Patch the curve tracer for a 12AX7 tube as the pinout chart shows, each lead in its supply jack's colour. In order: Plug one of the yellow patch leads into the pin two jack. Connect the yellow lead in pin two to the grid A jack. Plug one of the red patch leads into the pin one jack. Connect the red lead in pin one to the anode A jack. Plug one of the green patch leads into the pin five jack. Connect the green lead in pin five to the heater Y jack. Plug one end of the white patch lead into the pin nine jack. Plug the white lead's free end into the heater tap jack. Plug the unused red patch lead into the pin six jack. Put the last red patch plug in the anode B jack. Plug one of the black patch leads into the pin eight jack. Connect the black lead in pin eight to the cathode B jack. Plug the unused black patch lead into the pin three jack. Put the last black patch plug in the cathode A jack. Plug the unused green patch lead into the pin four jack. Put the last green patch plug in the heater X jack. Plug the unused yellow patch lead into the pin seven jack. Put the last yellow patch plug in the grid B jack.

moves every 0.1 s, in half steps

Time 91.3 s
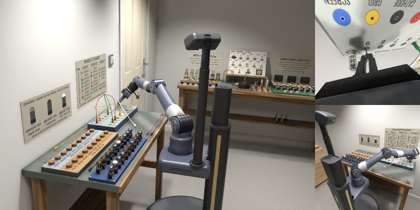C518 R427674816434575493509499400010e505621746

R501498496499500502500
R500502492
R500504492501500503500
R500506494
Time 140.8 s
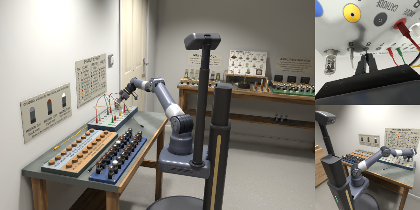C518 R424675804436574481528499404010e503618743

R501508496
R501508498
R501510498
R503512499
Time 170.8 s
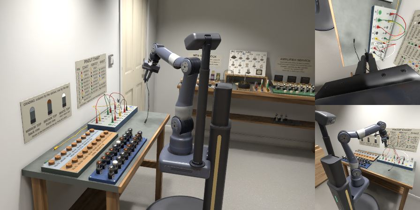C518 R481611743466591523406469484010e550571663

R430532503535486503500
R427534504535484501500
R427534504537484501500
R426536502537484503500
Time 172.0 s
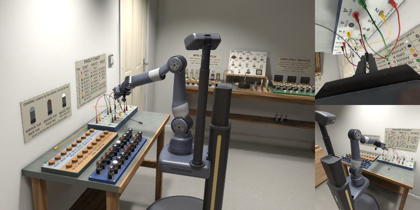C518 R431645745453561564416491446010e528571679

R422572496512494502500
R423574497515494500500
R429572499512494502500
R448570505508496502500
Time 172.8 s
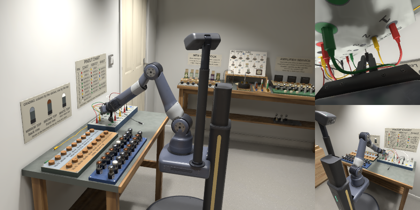C518 R409673747449553568419497441010e497584688

hold
hold
hold
hold
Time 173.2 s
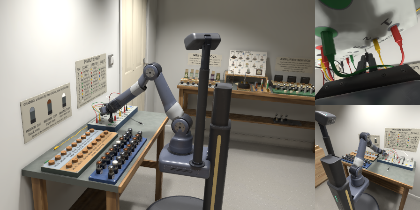C518 R409674747449553568419497441010e496584689

hold
R502500501
R505502504
R507504504503500499500
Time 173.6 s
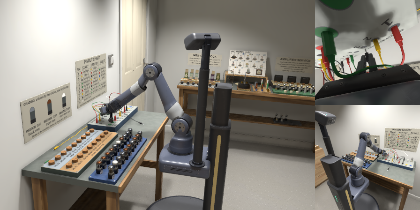C518 R409674747449553568419497441010e496584689

R503506503
R502508501
R502510501
R502510501
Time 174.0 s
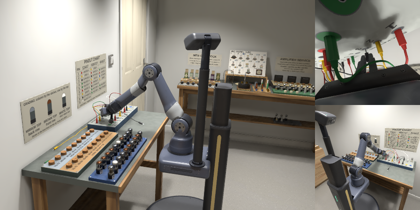C518 R409676747449552569419498441010e495585689

R502514501
R501514503
R501514503
R502514501
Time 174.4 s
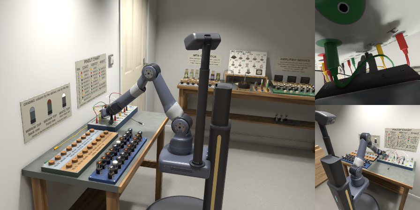C518 R409678747449552569419498441010e494586690

R502518501
R502522501
R501524503
R501524503
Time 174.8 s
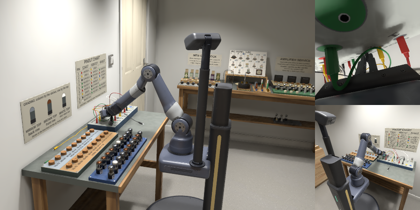C518 R409679747449552569419499442010e493586690

R501528503
R499500502500500500500
R501502503498498499500
hold
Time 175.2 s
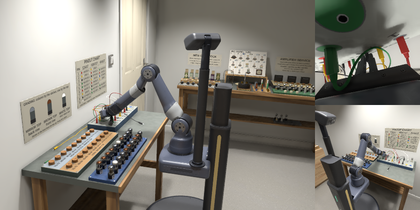C518 R409679747450552569419499442010e493586690

hold
R501502503500500500500
hold
hold
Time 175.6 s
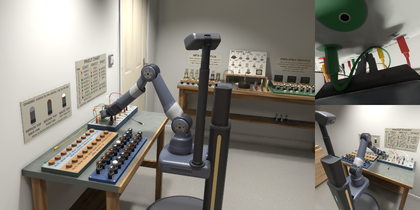C518 R409679747449552569419499441010e493586690

hold
hold
hold
R502500501
hold
hold
hold
R502498501
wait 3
R502498501500500500500
hold
hold
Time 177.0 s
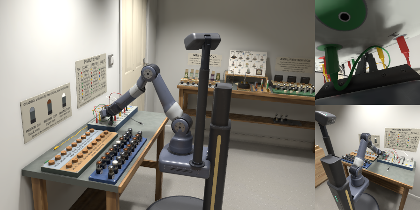C518 R409679747450552569419499441010e493586690

hold
R502498501500500500510
R502498501500500500509
hold
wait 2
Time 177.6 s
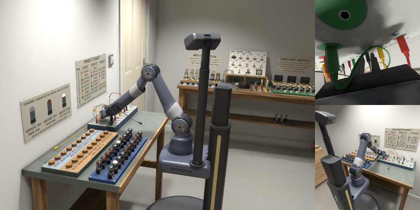C518 R409679747450553569419499442019e493586690

R509492490499500502500
R519482479
R524464470
R527446469500498500500
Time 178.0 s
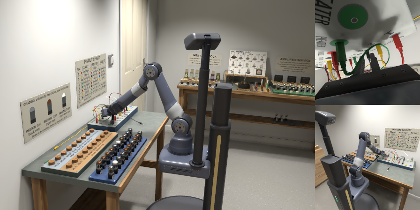C518 R412675743449552569419498442019e498583687

R530428470499498497500
R530414470
R530408470497498497500
R530404470
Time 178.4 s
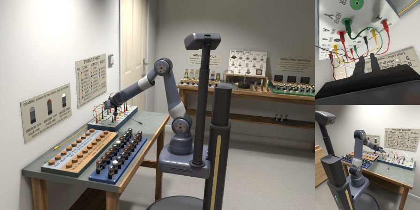C518 R419657736449554567420499440019e514575681

R534406471497498495500
R538410472494498492500
R547438485488496484500
R550478501484492476503
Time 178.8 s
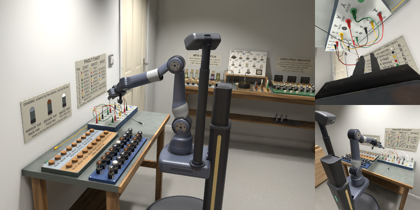C518 R428640731452561563421501439019e531570676

R548512513481490473500
R545530518479490473500
R541540523477490472500
R539542523479490473500
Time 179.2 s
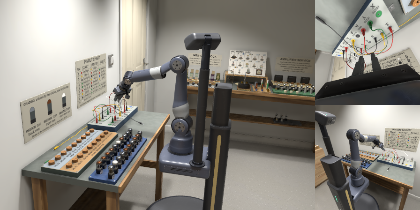C518 R437645734462579548427507432022e534570677

R539542523480490471500
R541542523480490471500
R539542523480490471503
R539540523479488473500
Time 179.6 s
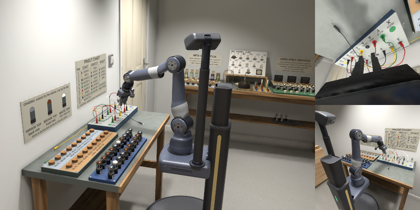C518 R446654739477592532435510425025e528571681

R540538521479488473500
R540538521479490473500
R539540523480490471500
R541540523480490471503
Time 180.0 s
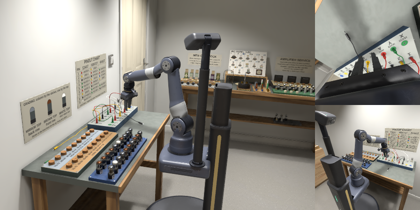C518 R454663743495599515444510418025e521574689

R541540523479490473500
R541540523479490473500
R541542523480490471500
R539542523480490471500
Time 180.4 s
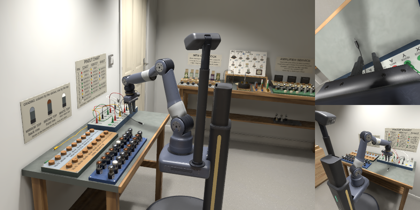C518 R463672749516599500453508412028e512579699

R539542523479490473500
R536540520481490473500
R531538516483492476500
R525534514484492478500
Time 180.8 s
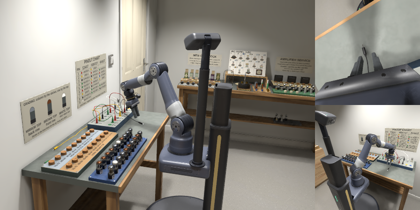C518 R470681753536592487460503408028e504587710

R520526510487494481500
R515520507492494487500
R509512505496496492500
hold
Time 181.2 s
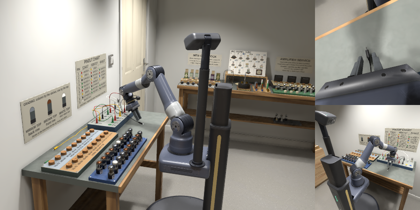C518 R474685755546587482464500407028e500592715

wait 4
R501500498
hold
hold
R510506495501500504493
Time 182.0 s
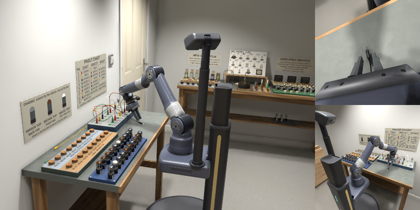C518 R473686755546587482464500407028e499592715

R518514491501502509490
R516516490502502507500
R508516494503502505500
R505518497
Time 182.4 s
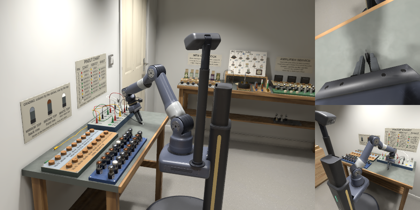C518 R476689753542589483463499407018e502590714

R503516499
hold
hold
R502498501500498500482
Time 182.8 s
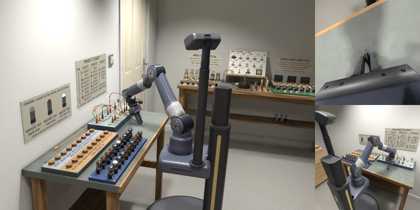C518 R476691753541589483463499407018e501591715

hold
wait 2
R501500498
hold
hold
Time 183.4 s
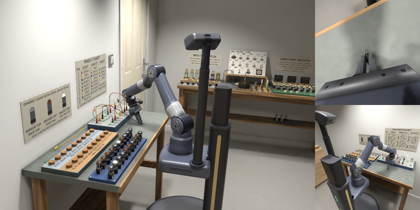C518 R476691753542589483464500407010e501591715

R500484500502500507500
R500466500503498516500
R496456499505496523500
R488456498506494527500
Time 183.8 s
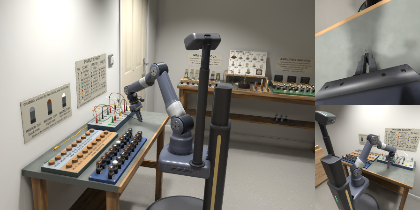C518 R476686753532594486465498406010e507586711

R475464499507494532500
R463476499508494534500
R456482499508492536500
R456482499508492536500
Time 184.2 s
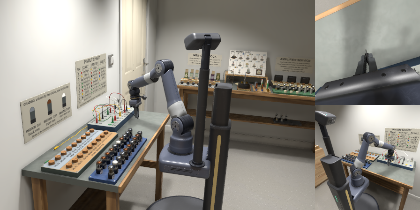C518 R468680753509599493471496404010e514580704

R457480497509494537500
R457482497509494537500
R458482499508492536500
R458482499508492536500
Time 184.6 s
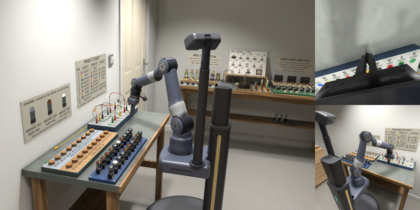C518 R459676753481598499478495403010e519577699

R459482498507492538500
R457480497509492538500
R456482499509494537500
R456482499508494536500
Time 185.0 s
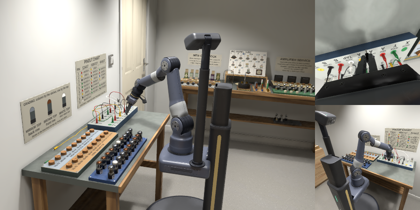C518 R449672752455589504484496401010e523575697

R457482497508492536500
R459484498508492534500
R461494498507494532500
R465508499506494527500
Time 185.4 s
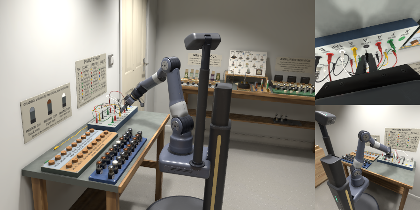C518 R439669752433574505490499400010e522575698

R472520502504496520500
R480524502503498516500
R491514501
R498504499
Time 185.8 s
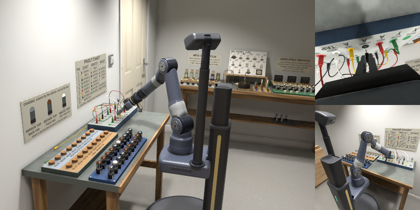C518 R435673753425566506492500400010e519578702

hold
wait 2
R499502497
R499506497501500503500
R498510499
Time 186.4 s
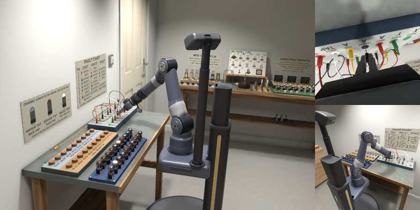C518 R435674752425565506492501400010e519578702

R500510500499500502500
R501512498
R501512498
R500510500
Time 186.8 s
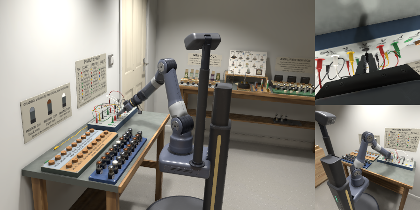C518 R434676752424565506492501400010e518579703

R501514498
R501514498
R501514498
R501516498
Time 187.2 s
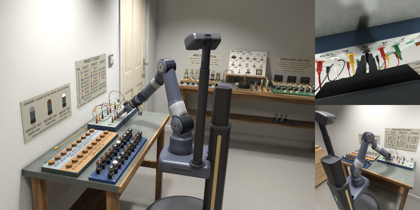C518 R434678753423564507492501400010e517579705

R501520498
R501522498
R499524497
R499524497
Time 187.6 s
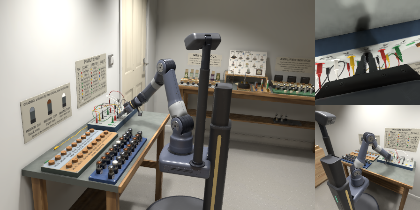C518 R434679753423563507492501400010e516580706

R499528497
R497502501500500500500
R498502499499500496500
hold
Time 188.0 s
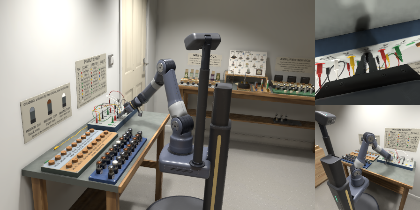C518 R434679753423563506492501400010e516580705

hold
hold
hold
R499502497499498497500
hold
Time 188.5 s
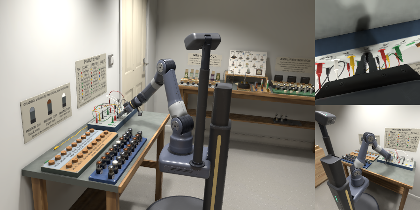C518 R434679753423564506492501400010e516580705

hold
R500500500500500500500
hold
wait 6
R500500500500500500510
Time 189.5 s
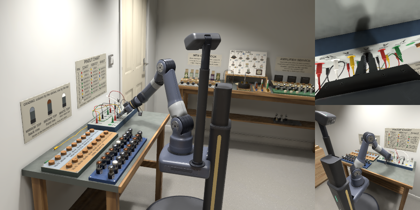C518 R434679753424564506493500400010e516580705

R500500500500500500509
hold
hold
hold
R511490497
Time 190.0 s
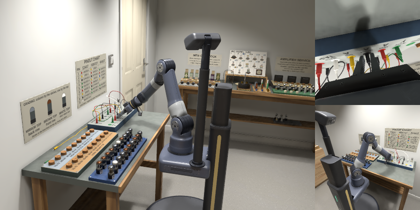C518 R435679753424564506493500400019e516580706

R525480495499500497500
R533474496495506496503
R532474498488512492505
R526478496482516490500
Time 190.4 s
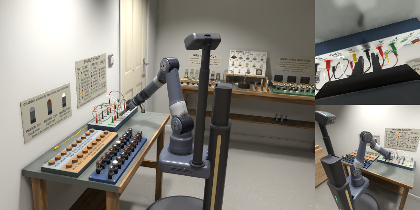C518 R441674752427568506487494401024e521577701

R522480496479520487500
R520482496475524486500
R520482498475524486505
R517482493476524484500
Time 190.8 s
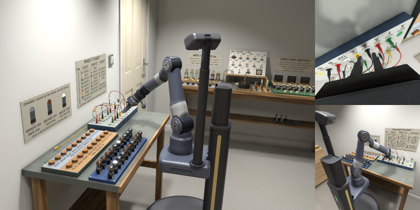C518 R446670751436576505469479407029e525574696

R511484485476524484500
R498488466475524486500
R482492444477524486500
R465496424479522487500
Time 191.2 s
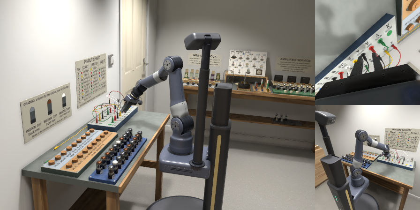C518 R444668741445584501450469419029e526573691

R454500412480518490500
R449502409482516492500
R447504408482516490500
R447504408482516490500
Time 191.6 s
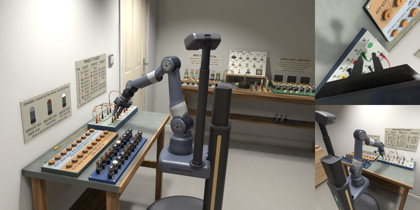C518 R432669722452588496438463431029e522573687

R447502408482518492500
R448504406480518490500
R447504408480516490500
R447504410482516490500
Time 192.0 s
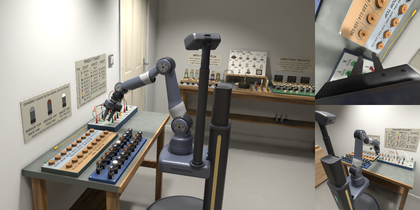C518 R421670701459591490427460445029e515575684

R447502408482518490500
R448502406480518491500
R449504409480516491500
R449504409482516490500
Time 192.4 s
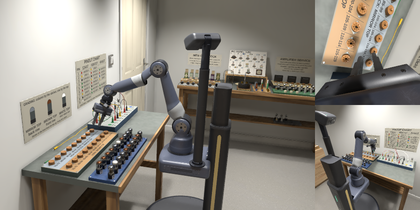C518 R409671681464592482417460461029e505578680

R447502408482518490500
R447502408480518490500
R447504408480516490500
R447504408482516492500
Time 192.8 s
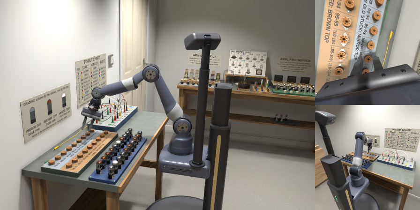C518 R397672660469592474410463477029e494584675

R447502408482518492500
R447502408482518490500
R449502410482516490500
R449502409480516490500
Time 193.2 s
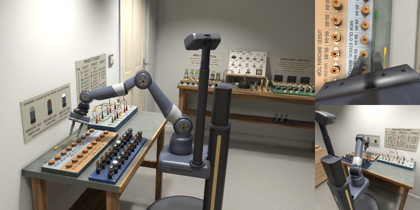C518 R385673640473590466405469494029e482593668

R449502409480516491500
R447502408482516492500
R447502408482516492500
R450506413482518490500
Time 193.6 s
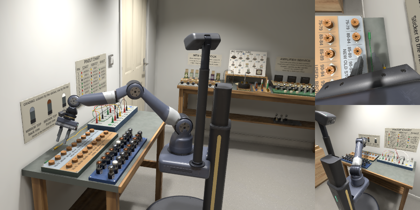C518 R373674619475587458403477510029e471606661

R451512415478522489500
R459518430474522488500
R471520451474522488500
R480520469476522488500
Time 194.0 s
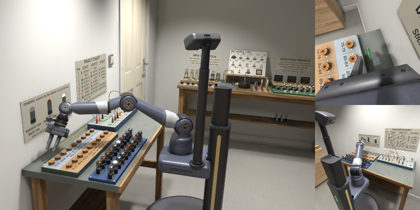C518 R365678606476581447405490529029e462623656

R486520477480520490500
R490518486484516491500
R495512490487512494500
R497506495490506497500
